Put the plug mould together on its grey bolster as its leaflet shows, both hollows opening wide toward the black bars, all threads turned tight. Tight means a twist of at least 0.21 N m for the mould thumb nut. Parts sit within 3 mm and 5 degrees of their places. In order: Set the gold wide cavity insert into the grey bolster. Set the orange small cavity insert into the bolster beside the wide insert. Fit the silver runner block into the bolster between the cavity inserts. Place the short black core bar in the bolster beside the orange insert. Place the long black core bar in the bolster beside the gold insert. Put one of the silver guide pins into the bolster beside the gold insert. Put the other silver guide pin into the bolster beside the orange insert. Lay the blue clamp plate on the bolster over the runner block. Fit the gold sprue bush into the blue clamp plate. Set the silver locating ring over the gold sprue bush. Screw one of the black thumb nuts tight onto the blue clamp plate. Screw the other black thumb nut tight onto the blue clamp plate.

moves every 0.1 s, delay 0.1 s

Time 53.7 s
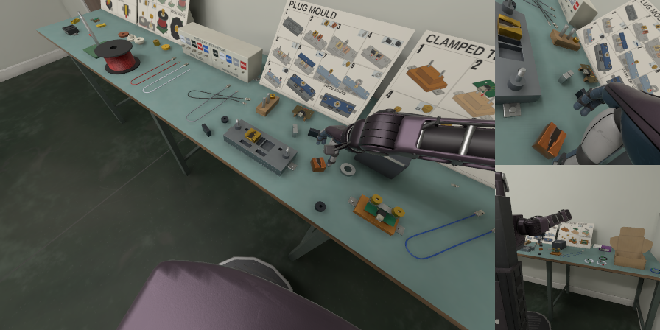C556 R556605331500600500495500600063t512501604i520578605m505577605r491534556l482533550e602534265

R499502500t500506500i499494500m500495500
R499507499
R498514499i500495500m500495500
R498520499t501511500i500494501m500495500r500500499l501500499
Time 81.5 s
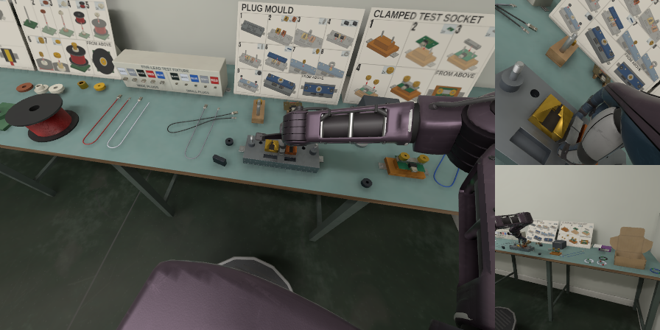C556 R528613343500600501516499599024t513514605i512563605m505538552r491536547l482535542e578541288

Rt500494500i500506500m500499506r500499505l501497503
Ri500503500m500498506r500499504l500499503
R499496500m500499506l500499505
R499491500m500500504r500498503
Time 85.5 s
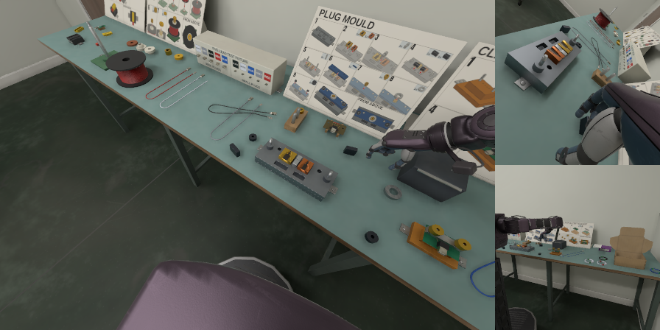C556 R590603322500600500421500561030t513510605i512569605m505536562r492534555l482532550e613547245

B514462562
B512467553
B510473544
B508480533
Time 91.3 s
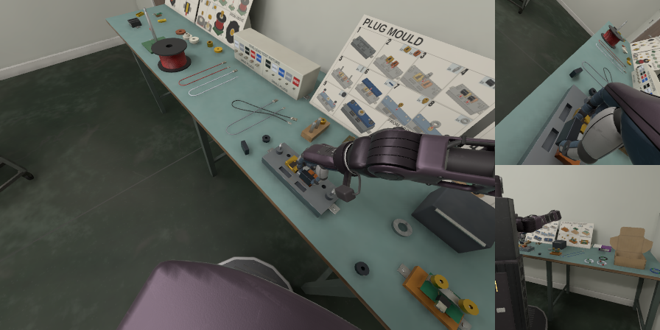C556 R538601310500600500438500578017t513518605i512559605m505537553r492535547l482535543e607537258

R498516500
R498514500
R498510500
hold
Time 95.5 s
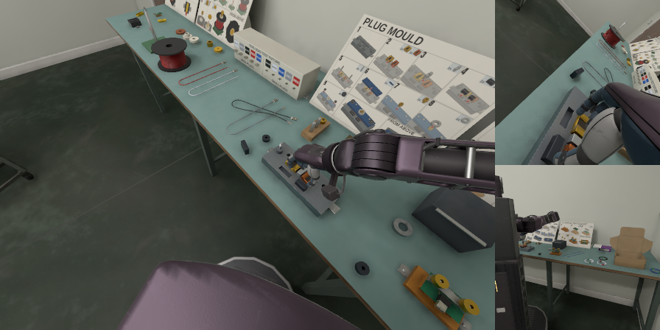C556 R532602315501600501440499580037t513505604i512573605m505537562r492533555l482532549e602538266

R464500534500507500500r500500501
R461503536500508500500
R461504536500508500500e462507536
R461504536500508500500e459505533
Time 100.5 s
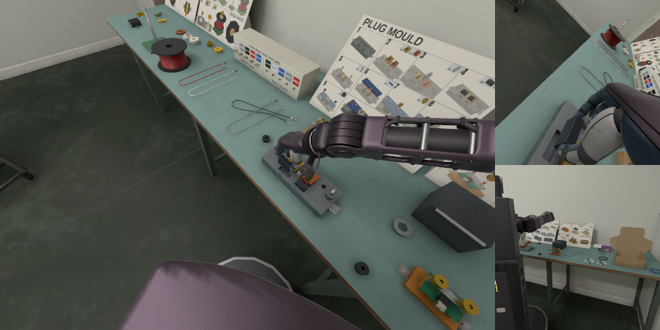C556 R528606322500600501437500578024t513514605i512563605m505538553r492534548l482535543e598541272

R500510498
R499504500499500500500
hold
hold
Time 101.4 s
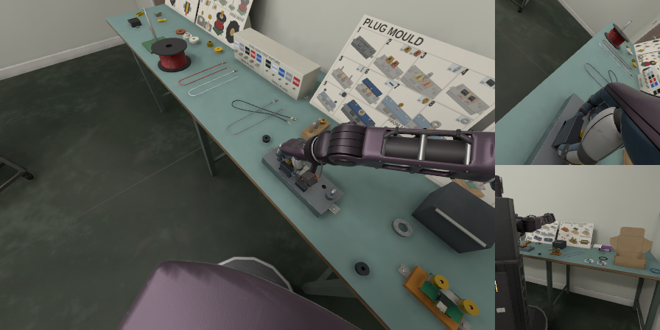C556 R528609321500600501437499577024t513514605i512563605m505538553r491535548l482535543e599544271

R499502501
R499502501
R499502501
R499502501
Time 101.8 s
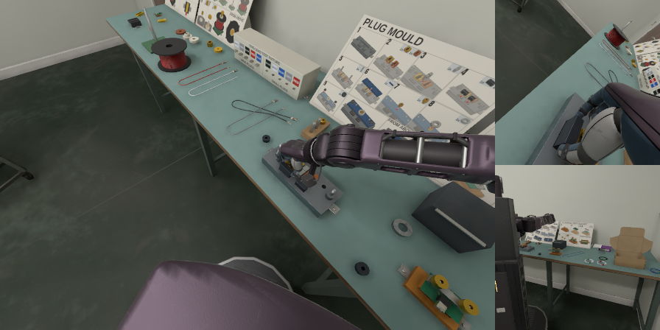C556 R529610321500600501437499578024t513514605i512563605m505538553r491535548l482535543e599544272

R499502500
R499503499
R499504499
R499505499
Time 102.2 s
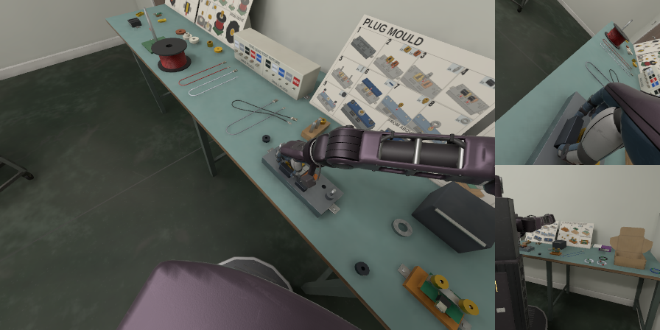C556 R529612322500600501437499578024t513514605i512563605m505538553r491535548l482535543e599546272

R499504499
R499504499
hold
hold
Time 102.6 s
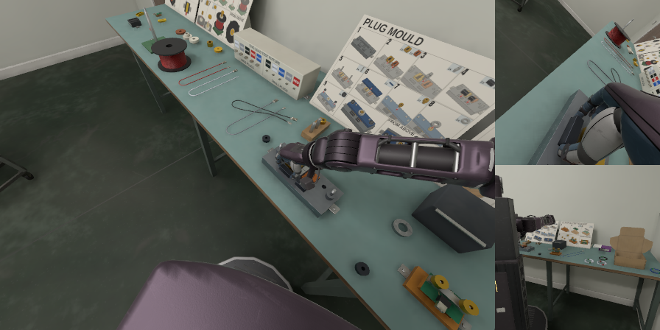C556 R529613321500600501437499578024t513514604i512563605m505538553r491535548l482535543e599547272

R499501500
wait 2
Rt500510499i502490499
Rt499500500i500499500
R499500500t500498500i500502500
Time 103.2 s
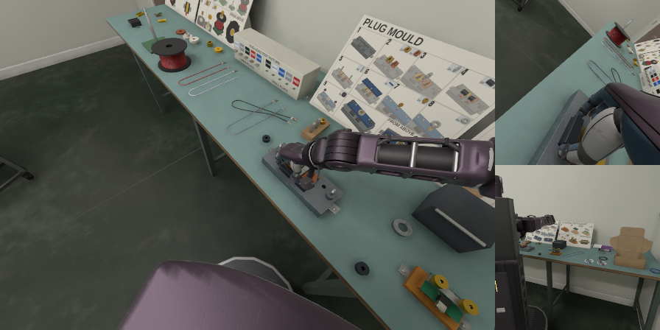C556 R529613322500600501437499578024t512514605i513564605m505538553r491535548l482535543e599547272

Rt500496500i499504500
Rt500494500i500506500m500499502r500500501l500500501
Rt500494500m500499506r500500503l501498502
Rt500495500m500498506r500499503l500499504
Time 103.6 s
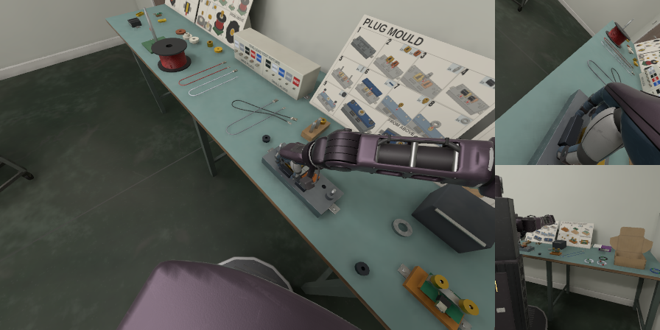C556 R529613322500600501437499578031t512510605i512569605m505537554r491535548l482534544e598547272

R498495499t500496500m500499506r500499505l500499503
R498485499m500500504
R499476500t500501500m500501503r500500504l500500501
R499473500i500499500r500500502l500500501e500476497
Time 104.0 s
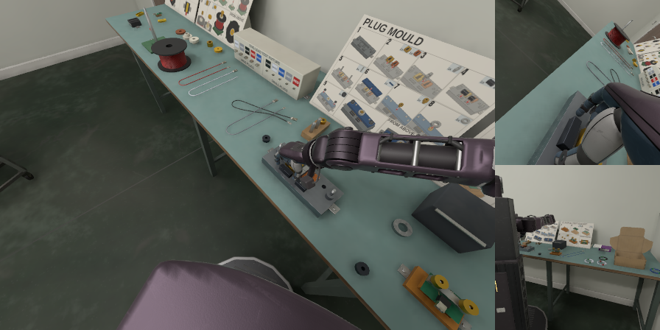C556 R528610321500600501437499577036t512505605i512571605m505536561r491534553l482533547e599543271

R499479500t500502500l500500501
R498489499r500500501l501500501
Rt500501500l501500501
R499500500l501500501
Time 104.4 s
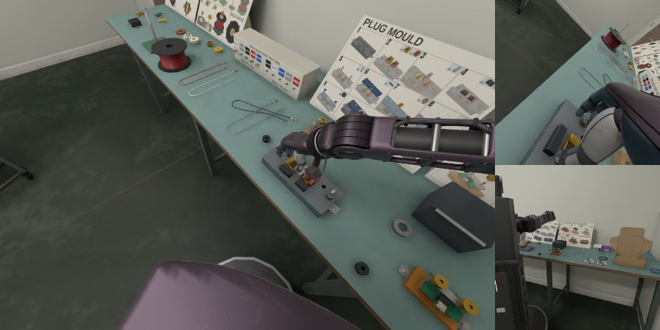C556 R528603321500600501437499578034t512507605i512570605m505537562r491534555l482533548e599538271

Rl500500502
R499500500
Rt500498500i501503500m500500503l500500501
Rt500493501i503509501m499503519
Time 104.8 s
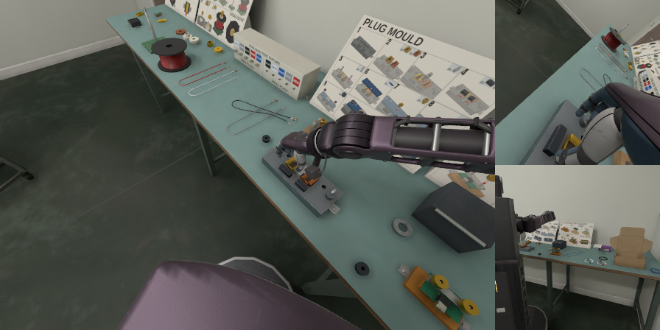C556 R528603321500600501437499578034t512507605i512571605m505537563r492534556l482533550e598538271

Rt500486500i505512501m499523537
Rt500485498i505515498m500544537
Ri505510498m501547522
Rm501531505
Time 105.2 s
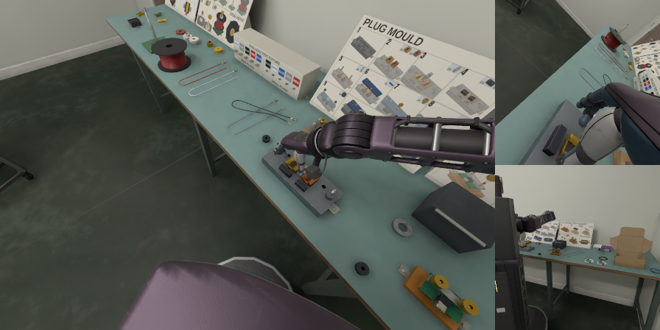C556 R529603321500600501437499578076t512492604i518586605m505576606r492534556l482533550e598538271

Rm501514499
Rt500499500m500505499
hold
hold
hold
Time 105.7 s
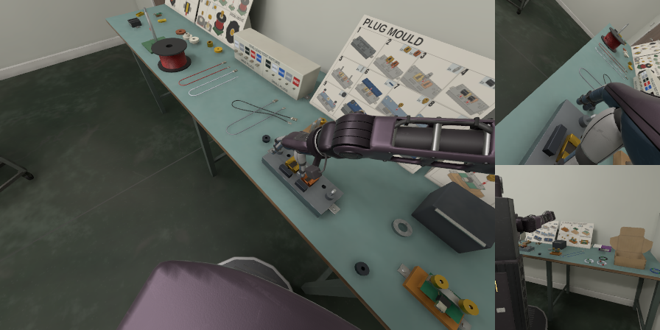C556 R529603321500600501437499578081t512490603i520589604m505589605r492534556l482533550e599538271

R502497505t500509501i500495501m500493500
R507494512500502499500t500516501i500488501m500487500
R514490523500505499500t500515501i500488500m500487500
R520488533500507500500t500512500m500488500
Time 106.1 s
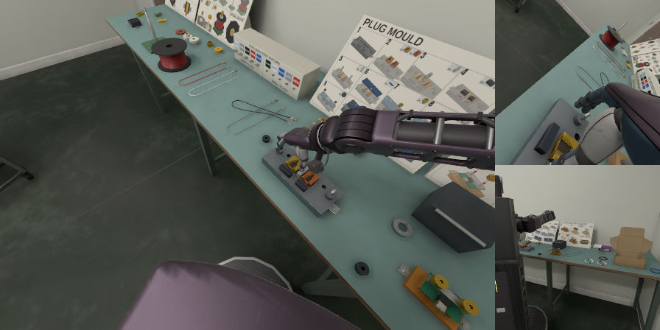C556 R532601326501600501439500579061t512503604i520577606m505578605r492534556l482533550e598536271

R525489540500508500500t500513500i500492499m500488500
R527493544500508500500t500514500i500488500m500488500
R529497545500508500500i500487500m500488500e491505511
R529499545500509500500t500503500i500489500m500495500e489507513
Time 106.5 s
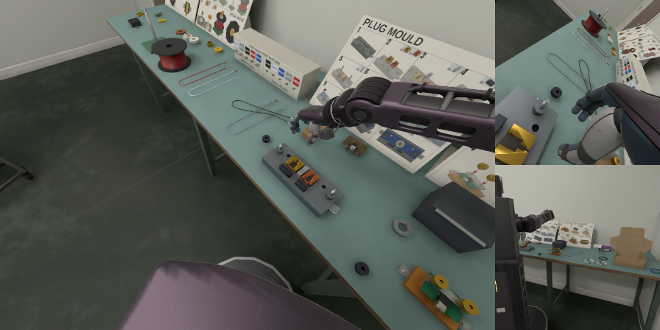C556 R543598344500600500448500586033t512518605i520564605m505563605r492534556l482533550e596537274

R527499543500509500500t500502500i500495500m500495500e487509515
R524499540500508500500t500503500i500499500m500498500
R519500530500506499500t502517495i499493498m500491497r500500498l500500498
R512500519501504499500t501507498i500495499m500496499r500500499l500500499
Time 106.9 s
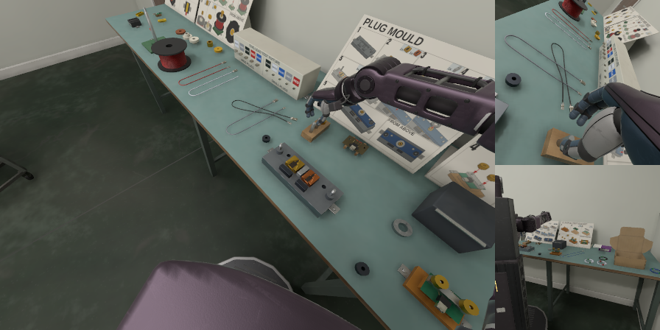C556 R554598360500600499458501591021t513524604i520558605m505557604r492534555l482533550e590541279

R505499509t500496501i500500501m500501501r500500501l500500501
Rr500500501
R499500500l501500501
Ri500501500
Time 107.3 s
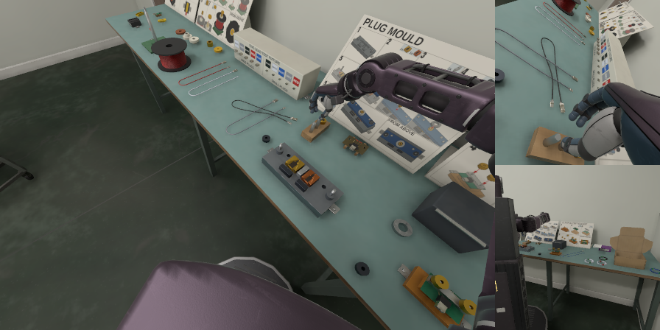C556 R555597362500600500460500591024t513521605i520558606m505558605r492534556l482533550e589542280

hold
R499502499
R499506499
R500513498
R500519498
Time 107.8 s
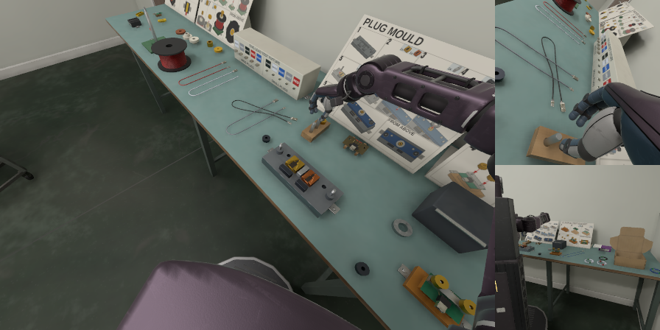C556 R555599362500600500460500591025t513521605i520558606m505558605r492534556l482533550e589543281

R500521498
R500519499
R499514499
R498509500
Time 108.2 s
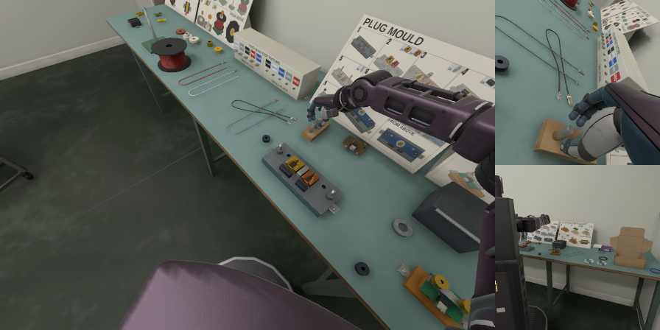C556 R556608362500600500460500591025t513521605i520558606m505558605r492534556l482533550e589548281

R498505500500500500500
hold
hold
hold
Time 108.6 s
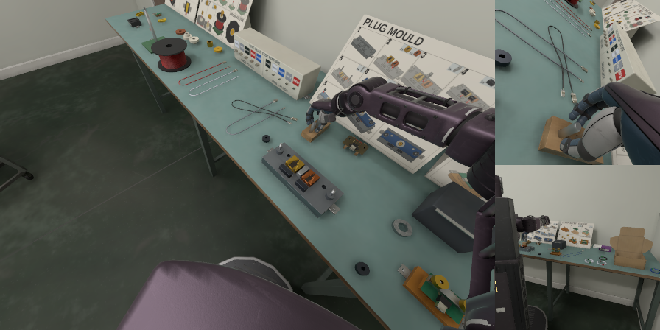C556 R556610362500600500460500591025t513521605i520558606m505558605r492534556l482533550e589549281

Rt500507500i500494500m500495500
hold
Rt500506500i500494500m500495500
Rt500506500i500494500m500495500
Rt500505500i500494500m500495500
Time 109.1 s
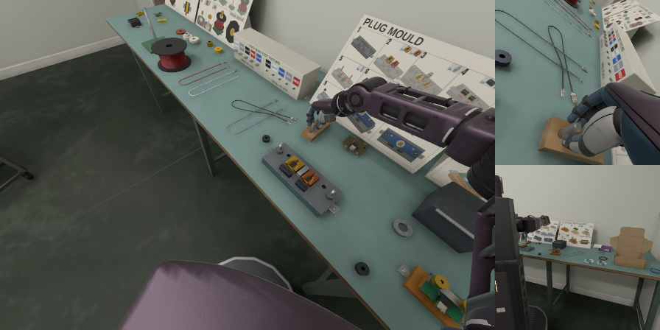C556 R556610362500600500460500591012t513527605i520552606m505553605r492534556l482533550e589549281

Rt500506500i500493500m500495500
Rt500501500m500494500
Rt500507497i499497498m500497498r500500499l500500499
Rt501513495i499495497m500496497r500500498l500500498
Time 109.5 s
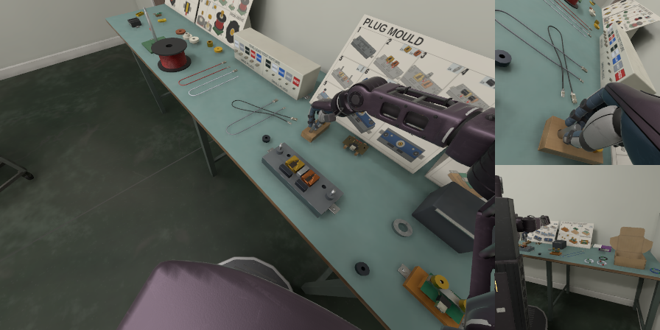C556 R556609362500600500460500591006t513529606i520547606m505548606r492534556l482533550e589549281

Rt502519493i498494497m500495496r500500497
R499497499t502516494m500493496l501500498
R499494499i498493497r500500498l501500498e499494501
R498487499i498492497r500500498
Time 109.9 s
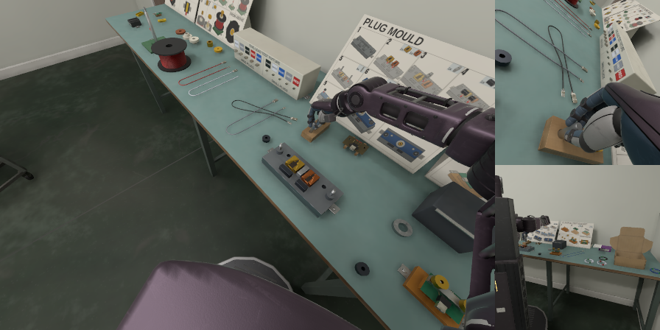C556 R556609362500600500460500592003t513532604i520547606m505549605r492534553l483533548e589548281

R497480498r500500498l500500498
R493474492
R486472484m499491496r500500498l500500498
R477475474
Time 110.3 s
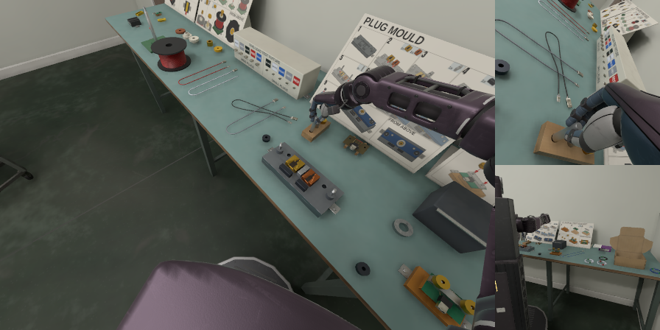C556 R554600360500600500460500591003t513532604i520547605m505549605r492533551l482533546e591540279

R469481466r500500498l500501498e506472489
R465489460e504476491
R464497459e503484493
R468506464m500492496r500501499l500501499e501493497
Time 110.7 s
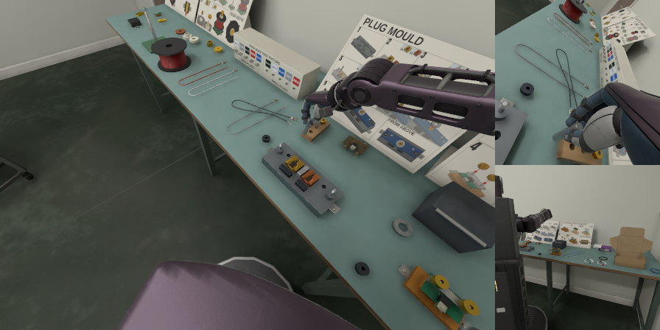C556 R542594346501600501460500591003t513532604i520547605m505549605r492533549l482534544e593532275

R475513473e499501501
R484517483
R492516491
R497510497r500501499
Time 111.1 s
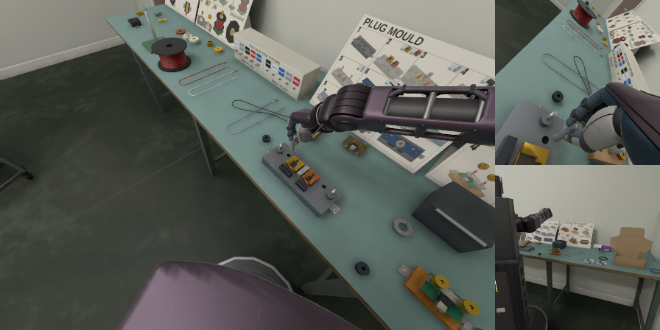C556 R533600336500600500460500592003t513532604i520547605m505549605r492534548l482535543e593533276

hold
hold
R499499500
Rt501513495r499501500
hold
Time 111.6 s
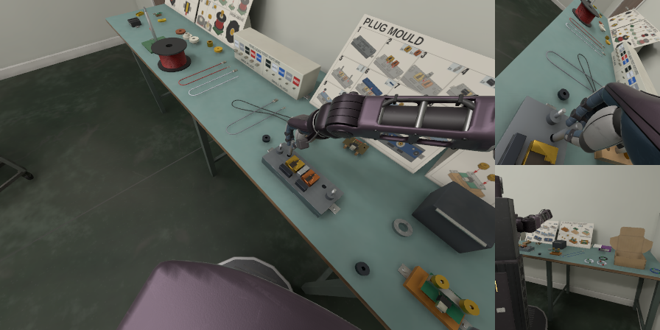C556 R533601336500600500460500591003t513532604i520547605m505549605r492535547l482535543e593534276

R499501498502500500500
R498502497504500500500
R498503497504500500500
R499502499
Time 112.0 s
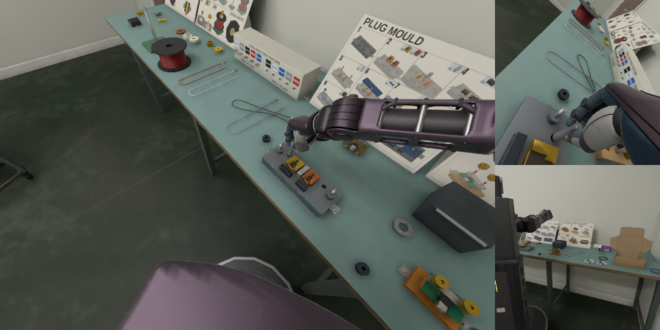C556 R533602335500600503460497591003t513532604i520547605m505549605r491536547l482535543e594536275

R499502500
R499502501
R499502501
R499502501
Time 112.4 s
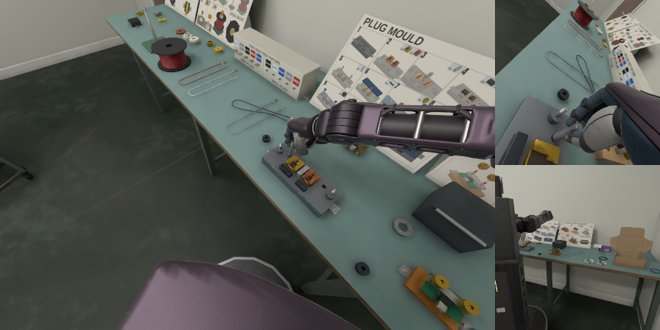C556 R533603335500600504460496591003t513532604i520547605m505549605r491536547l482535543e594537275

R499503500
R499503499
hold
hold
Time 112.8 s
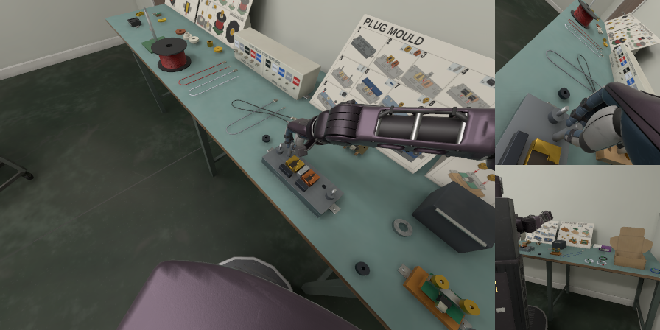C556 R533604336500600504460496591003t513532604i520547605m505549605r491536547l482535543e594538275

hold
R498504500
R498508499
R499511499
